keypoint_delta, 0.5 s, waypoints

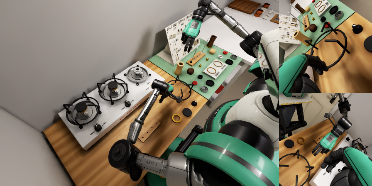R 293 477 675, 0 100 0, -50 0 -87, 41, tips 15 19 125, 24 75 126, 7 75 126, -10 41 66, -21 39 59. L 168 692 471, -8 100 2, -65 -4 -76, 67, tips 15 -6 124, 24 -87 125, 6 -88 125, -10 -40 66, -22 -40 60. Base. Camera 790, 2 81 59, 100 -2 0

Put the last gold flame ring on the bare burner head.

R500500500502500504498500496t500500500i500499500m500500500r500500500l500500499 L569546405502505509539498482t500500500i500499500m500500500r500500500l500500500 B500500500
